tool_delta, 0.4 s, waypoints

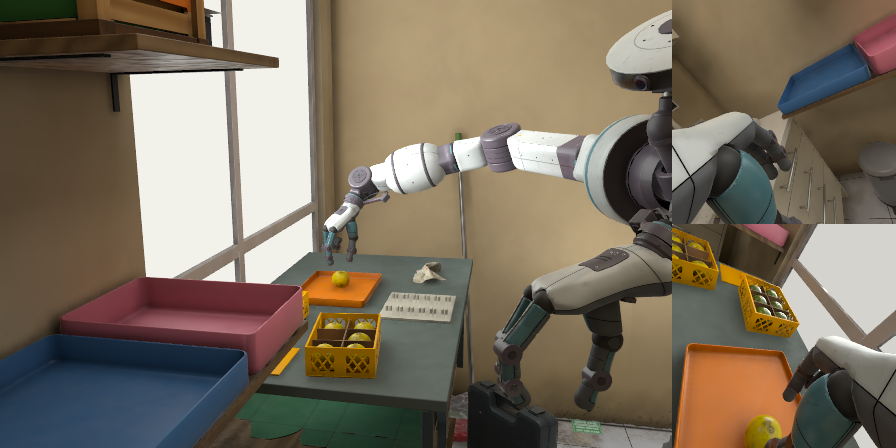R 3 475 1868, -2 100 -3, -79 -3 -61, 32, tips 22 22 153, 22 94 155, 9 54 93. L 220 301 613, -20 98 -4, 96 21 18, 59, tips 21 -18 154, 34 -97 155, 9 -98 155. Base. Camera 574, 0 19 98, 100 2 0

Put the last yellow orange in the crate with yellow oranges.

R497497514501499500499t500500500i500500500m500500500 L500500500500500500501t500500500i500499500
